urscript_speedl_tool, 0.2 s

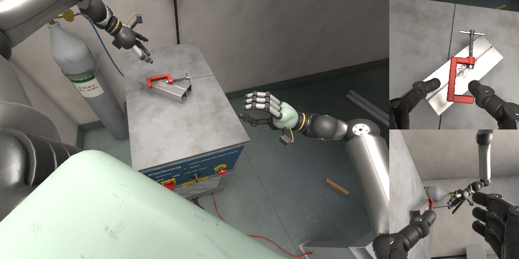R 164 401 349, -96 -6 27, 5 -100 -4, 49, tips 0 -34 145, 23 33 147, 0 33 147, -23 32 147. L -199 414 661, 54 82 18, 33 -1 -94, 37, tips 0 28 145, 23 -100 132, 0 -26 146, -23 -101 130. Camera 594, 0 83 56, 100 0 0

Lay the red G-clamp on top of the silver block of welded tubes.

speedl(in_tool([-0.002, -0.001, -0.001, 0.00, 0.00, 0.00]), a=5) # right
rq_move(154) # right
set_thumb([0.000, 0.000, 0.000]) # right
set_index([0.000, 0.000, 0.000]) # right
set_middle([0.000, 0.000, 0.000]) # right
set_ring([0.000, 0.000, 0.000]) # right
speedl(in_tool([0.010, 0.002, -0.036, 0.02, 0.04, -0.02]), a=5) # left
rq_move(179) # left
set_thumb([0.000, 0.000, 0.000]) # left
set_index([0.000, -0.005, -0.006]) # left
set_middle([0.000, 0.000, 0.000]) # left
set_ring([0.000, 0.000, 0.000]) # left
